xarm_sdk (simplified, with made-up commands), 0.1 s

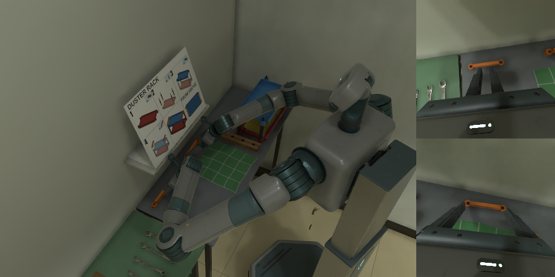R 728 96 56, 54 24 -81, 41 -91 0, 120. L 583 382 94, 48 19 -85, 36 -93 0, 20. Base. Camera -320 914 1474, 53 -45 -72, -66 -75 -1
right.set_servo_cartesian([728.5, 95.9, 56.1, -180.0, -36.2, 24.1])
right.set_gripper_position(794)
left.set_servo_cartesian([583.1, 381.5, 94.0, -179.9, -31.3, 20.8])
left.set_gripper_position(134)
base.move(0.0, 0.0, 0.0)

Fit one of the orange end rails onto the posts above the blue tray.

right.set_servo_cartesian([740.6, 101.9, 37.8, -180.0, -36.3, 24.1])
left.set_servo_cartesian([583.4, 381.7, 93.8, -179.9, -31.3, 20.7])
